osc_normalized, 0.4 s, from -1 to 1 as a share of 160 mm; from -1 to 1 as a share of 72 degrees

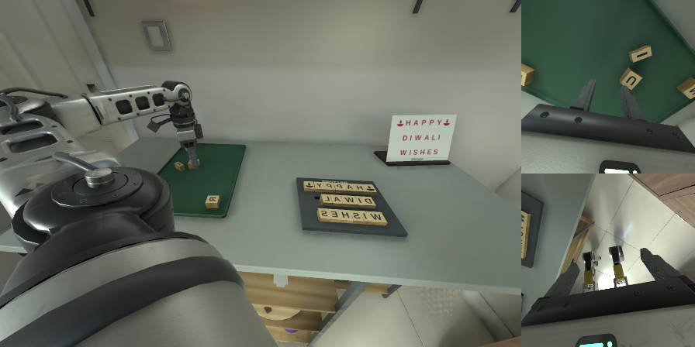R 387 -116 184, 0 0 -100, 0 -100 0, 110. L 228 613 67, 0 -1 -100, 32 95 -1, 44. Base. Head 52 37. Camera 94 68 390, 49 63 -61, 79 -62 0

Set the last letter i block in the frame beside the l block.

[0.000, 0.000, 0.000, 0.000, 0.000, 0.000, -1.00, -0.212, 0.347, -0.046, 0.001, 0.001, 0.411, 0.20, 0.000, 0.000, 0.000, 0.000, 0.000]
